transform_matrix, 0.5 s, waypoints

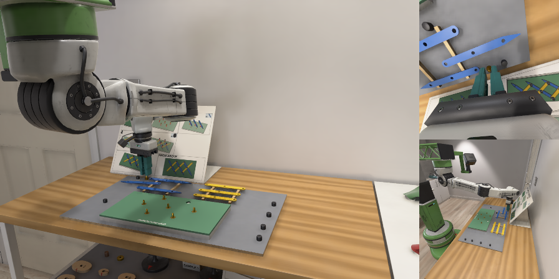R 872 262 41, 0 0 -100, 10 100 0, 13. Base. Camera -76 -484 461, 87 43 -25, 44 -90 -4
matrix: -0.995 0.098 0.001 0.872 0.098 0.995 -0.003 0.262 -0.001 -0.002 -1.000 0.041; gripper: 0.013
base: 0.000 0.000 0.000

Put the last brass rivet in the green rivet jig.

matrix: -0.995 0.098 0.002 0.872 0.098 0.995 -0.002 0.262 -0.002 -0.002 -1.000 0.029
